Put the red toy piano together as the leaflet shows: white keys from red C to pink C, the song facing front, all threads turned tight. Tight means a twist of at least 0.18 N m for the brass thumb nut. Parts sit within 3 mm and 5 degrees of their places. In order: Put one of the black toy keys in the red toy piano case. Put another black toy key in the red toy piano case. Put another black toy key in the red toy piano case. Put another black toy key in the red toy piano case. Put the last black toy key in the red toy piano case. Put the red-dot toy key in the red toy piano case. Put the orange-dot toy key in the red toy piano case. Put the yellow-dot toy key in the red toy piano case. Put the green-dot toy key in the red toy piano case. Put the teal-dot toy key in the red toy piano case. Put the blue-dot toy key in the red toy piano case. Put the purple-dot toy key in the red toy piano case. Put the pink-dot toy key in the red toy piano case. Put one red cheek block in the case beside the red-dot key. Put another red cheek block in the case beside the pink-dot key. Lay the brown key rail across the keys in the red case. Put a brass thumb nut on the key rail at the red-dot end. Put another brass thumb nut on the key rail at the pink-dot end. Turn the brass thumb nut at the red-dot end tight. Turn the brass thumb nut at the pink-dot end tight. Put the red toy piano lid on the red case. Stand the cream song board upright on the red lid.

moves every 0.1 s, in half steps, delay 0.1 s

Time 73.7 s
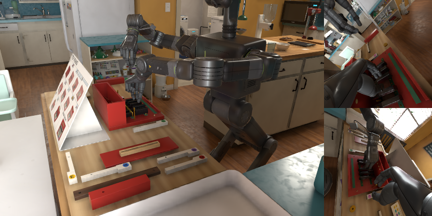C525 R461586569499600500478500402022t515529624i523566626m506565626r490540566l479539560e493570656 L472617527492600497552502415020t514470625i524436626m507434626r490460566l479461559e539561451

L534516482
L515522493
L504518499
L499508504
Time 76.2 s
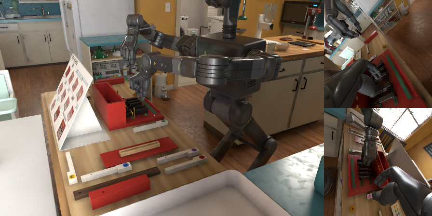C525 R461586569499600500478500402022t515529624i523566626m506565626r490540566l479539560e493571656 L476613527492600497552502415020t514470625i524436626m507436626r490460566l479461559e542558448

hold
R501500496498498499500
R501500496498498499500
R501500496498496499500e497510497 Le499500504
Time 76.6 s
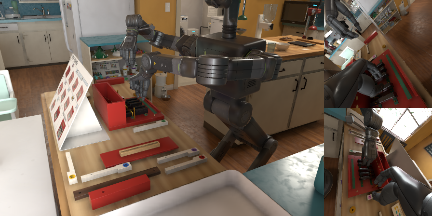C525 R461586568501600499479499402022t515529624i523566626m506565626r490540566l479539560e493571656 L476613527492600497552502415020t514470625i524436626m507436626r490460566l479461559e542558448

R501500496498496499500e498512495
R499500496497496497500e497510497
R499502496e498506495
R500502494499496497500e497508497
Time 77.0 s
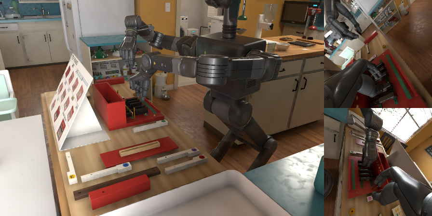C525 R461587568502600497481498402022t515529624i523566626m506565626r490540566l479539560e492572655 L476613526492600497552502415020t514470625i524436626m507436626r490460566l479461559e542558448

R501500492496496499500e496508494
R501500492496494499500e497508497
R501502492496494499500e497508497
R499502489496494499500e494508494
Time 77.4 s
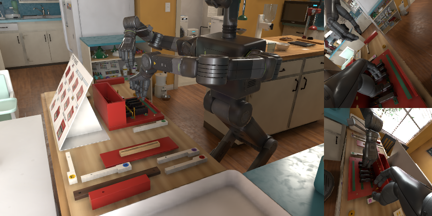C525 R460587566504600495484496401022t515529624i523566626m506565626r490540566l479539560e491573655 L476613526492600497552502415020t514470625i524436626m507436626r490460566l479461559e542558448

R499502489497494497500e492510493
R499500489499494497500e489508490
R500500487498494499500e492504493
R501500485496492499500e492504493
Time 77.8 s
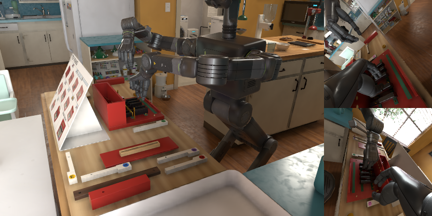C525 R460588565506600494488494401022t515529624i523566626m506565626r490540566l479539560e490574653 L476613527492600497552502415020t514470625i524436626m507436626r490460566l479461559e542558448

R500500487496492499500e492508493
R500500487498492499500e489506490
R499500485498492499500e486504487
R500498483498492499500e486502487
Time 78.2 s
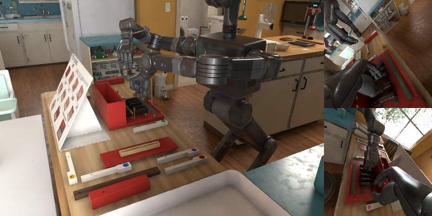C525 R460589562507599492494492400022t515529624i523566626m506565626r490540566l479539560e488574652 L476614526492600497552502415020t514470625i524436626m507436626r490460566l479461559e542558448

R500498483498492499500e490498492
R501498485500492500500e490492492
R500498487500492500500e489490490
R498496487500492500500e490490492
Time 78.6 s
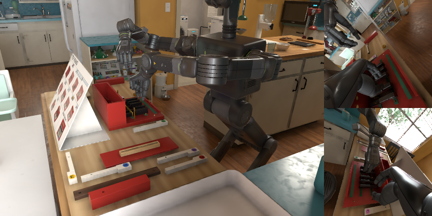C525 R459589559508599492499492400022t515529624i523566626m506565626r490540566l479539560e485574649 L476614526492600497552502415020t514470625i524436626m507436626r490460566l479461559e542558448

R498496487499492502500e493488496
R498498487499494502500e492488493
R499496489499494502500e495486496
R499496491501494503500e492482493
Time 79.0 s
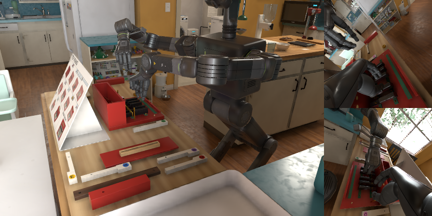C525 R458589557508599492505492400022t515529624i523566626m506565626r490540566l479539560e483572647 L476614526492600497552502415020t514470625i524436626m507436626r490460566l479461559e542558448

R498496493501494503500e495486496
R496496494501494503500e493486496
R496496494501494503500e495484496
R495494496503496503500e494482498
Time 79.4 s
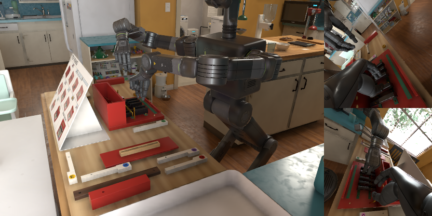C525 R457589555507600493509492401022t515529624i523566626m506565626r490540566l479539560e482569646 L476614526492600497552502415020t514470625i524436626m507436626r490460566l479461559e542558448

R497494497503496503500e496482499
R496494499e496482499
R496494501501498503500e500484500
R495494502503498503500e502484501 Le497498503
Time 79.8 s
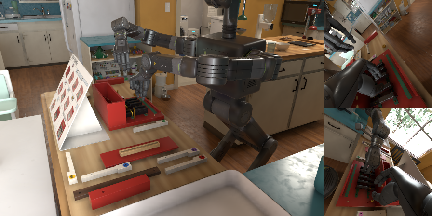C525 R456588555505600495512494401022t515529624i523566626m506565626r490540566l479539560e481566645 L476613526492600497552502415020t514470625i524436626m507436626r490460566l479461559e542558448

R494494504503498503500e503484499
R492494504503498503500e502484501 Le497498501
R494494504e504486501
R494494506501500503500e506486502
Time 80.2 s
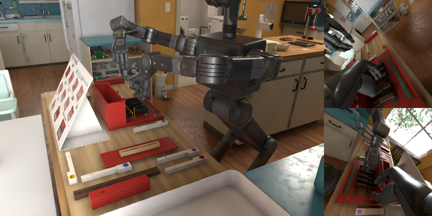C525 R454587556504600497514496401022t515529624i523566626m506565626r490540566l479539560e481562645 L476613526492600497552502415020t514470625i524436626m507436626r490460566l479461559e542557448

R494492506501500503500e507486504
R496494507503500503500e507486504
R496496507e505490504
R494494506501502503500e505494504
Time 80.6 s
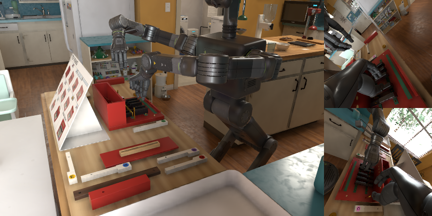C525 R452587557502600498514498401022t515529624i523566626m506565626r490540566l479539560e482559645 L476614526492600497552502415020t514470625i524436626m507436626r490460566l479461559e542557448

R496494507501502503500e504492501
R497496508e507490504
R498496506501500503500
R498496506
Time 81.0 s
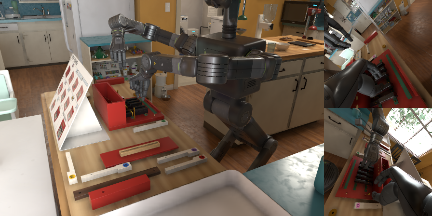C525 R450586559501600499513499401022t515529624i523566626m506565626r490540566l479539560e482557646 L476614526492600497552502415020t514470625i524436626m507436626r490460566l479461559e542557448

R498496506
R499494504
R499496502e504492501
hold
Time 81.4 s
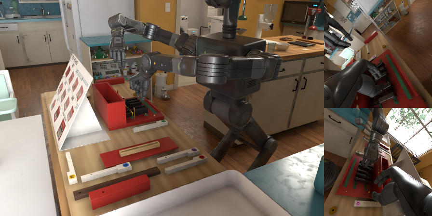C525 R449586560500600499513499401022t515529624i523566626m506565626r490540566l479539560e483557646 L476614526492600497552502415020t514470625i524436626m507436626r490460566l479461559e542557448

R502496501501502503500
hold
R502496501500500500500
hold
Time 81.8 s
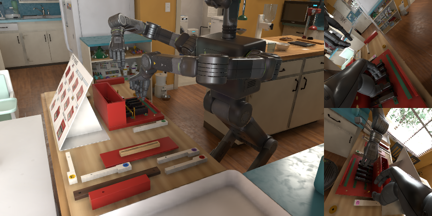C525 R449586560499600500512500401022t515529624i523566626m506565626r490540566l479539560e483556646 L476613526492600497552502415020t514470625i524436626m507436626r490460566l479461559e542557448

hold
hold
L514492484t501505500i500495500m500496500
R504498499 L528490463499500502500t501507500i500493500m500493500
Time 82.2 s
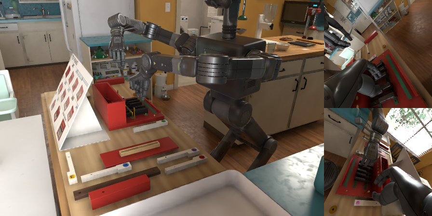C525 R449586560500600499513499401022t515529624i523566626m506565626r490540566l479539560e483556646 L476614526492600497552502415020t514470625i524436626m507436626r490460566l479461559e542557448

L543494436499500504500
L556506418496502505500
L563514408496502505500
L563518408496502505500e583510436
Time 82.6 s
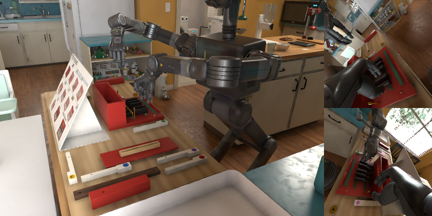C525 R449586560500600499513499401022t515529624i523566626m506565626r490540566l479539560e483556646 L483613515490599496551502414033t515477625i524429626m507429626r490460566l479461559e551557438

L563518408496502505500e590508440
L562516407496502505500e592512447
L563516408497502503500e594518454
L563516408497502503500e601520458
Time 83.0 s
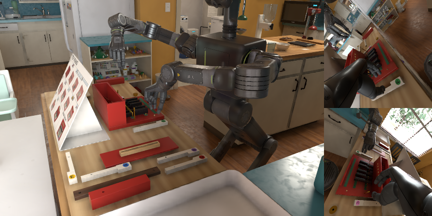C525 R449586560500600499513499401022t515529624i523566626m506565626r490540566l479539560e483556647 L496617496485599494550502414033t515477625i524429626m507429626r490460566l479461559e570560425

L564514406496502505500e607518465
L562514405496502505500e606518473
L562512407496502505500
L562510407494502504500
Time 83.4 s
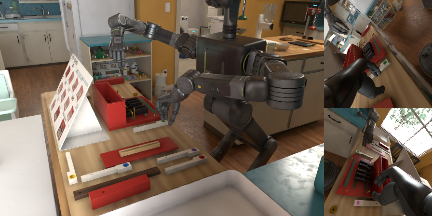C525 R449586560500600499513499401022t515529624i523566626m506565626r490540566l479539560e483556647 L508620477482598492549502413033t515477625i524429626m507429626r490460566l479461559e591564418

L562510405494502504500
L562506407496502505500
L560506404496502505500
L560506404496502505500e587502513
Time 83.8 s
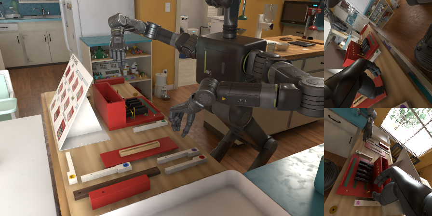C525 R449586560500600499513499401022t515529624i523566626m506565625r490540566l479539560e483556647 L520622458478597489548501412033t515477625i524429626m507429626r490460566l479461559e613568417

L560506406496504505500
L558504410496504505500
L547508425496502505500
L533512446497500503500
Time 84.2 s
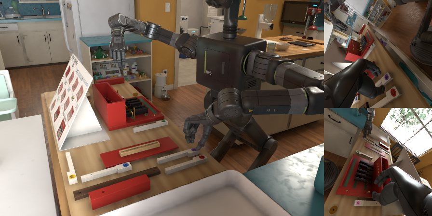C525 R449586560500600499513499401022t515529624i523566626m506565626r490540566l479539560e483556647 L532624439474596487546501411033t515477625i524429626m507429626r490460566l479461559e629569420

L518510472
L506502489
hold
hold
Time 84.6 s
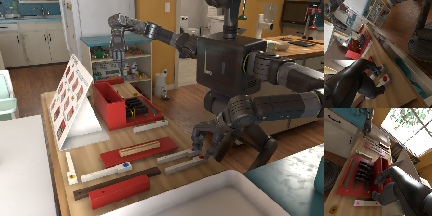C525 R449585560500600499513500401022t515529624i523566626m506565626r490540566l479539560e483556647 L537625432472595486546501411033t515477625i524429626m507429626r490460566l479461559e634570422

hold
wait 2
L497500503
hold
hold
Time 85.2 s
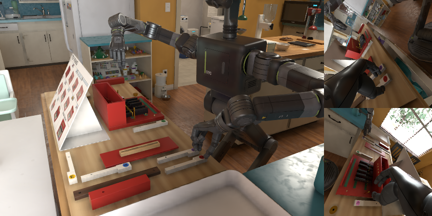C525 R449585560500600500513500401022t515529624i523566626m506565626r490540566l479539560e483556647 L536625432472595486546500411033t515477625i524429626m507429626r490460566l479461559e634570422

hold
L501512503
L501526503
L499534502
L500528500
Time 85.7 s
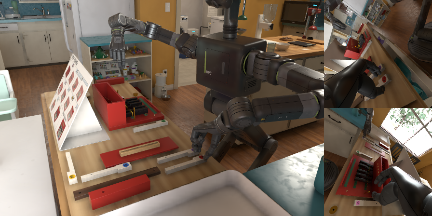C525 R449585560500600499513500401022t515529624i523566626m506565626r490540566l479539560e483556647 L536628433473595486546500411033t515477625i524429626m507429626r490460566l479461559e633570421

L500518500
hold
hold
hold
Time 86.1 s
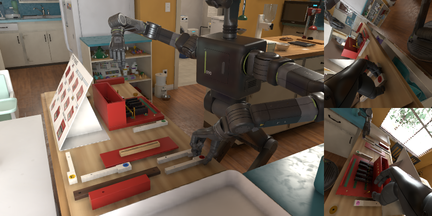C525 R449585560500600499513500401022t515529624i523566626m506565626r490540566l479539560e483556647 L536632433473595486546500411033t515477625i524429626m507429626r490460566l479461559e633571421

Lt501490500i497510500m497509500
hold
Li497509500m498507499
Lt500494499i499510499m500504499
Lt501490498i499513497m500506498
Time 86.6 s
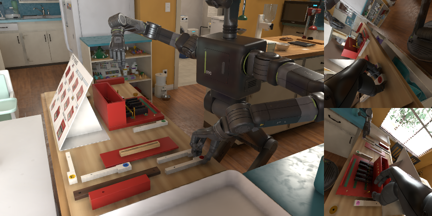C525 R449585560500600499513500401022t515529624i523566626m506565625r490540566l479539560e483556647 L536632433473595486546500411021t516472625i521436626m504435626r490460566l479461559e633571421

Lt501486496i500514495m500507497
Lt502482494i500511496m500507497
Lt502479493i501508497m501507497
Lt502475492
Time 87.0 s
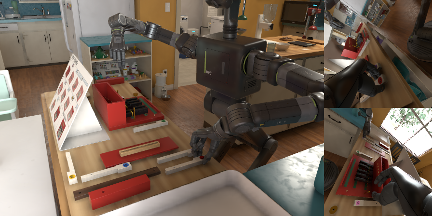C525 R449586560500600499513500401022t515529624i523566626m506565626r490540566l479539560e483556647 L536632433473595486546500411019t516473625i521439626m504438625r490460566l479461559e633571421

hold
hold
L501478509
L499454523
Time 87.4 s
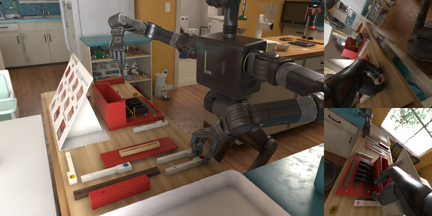C525 R449585560500600499513500401022t515529624i523566626m506565626r490540566l479539560e483556647 L536632433473595486546500411019t516470625i522437626m504437626r490460566l479461559e633571421

L493438552500502500500
L487436580501502496500
L481444599502502494500e468482489
L474452605502502494500e450478485
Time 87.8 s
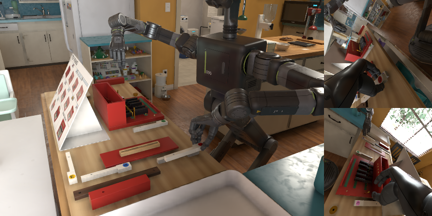C525 R449585560500600500513500401022t515529624i523566626m506565626r490540566l479539560e483556647 L535622442473595486545500411019t516470625i522437626m504436626r490460566l479461559e632569421

L470460606502502494500e438476483
L468464605504502495500e422478486
L464464606504502495500e409474488
L459466607504502495500e394468493
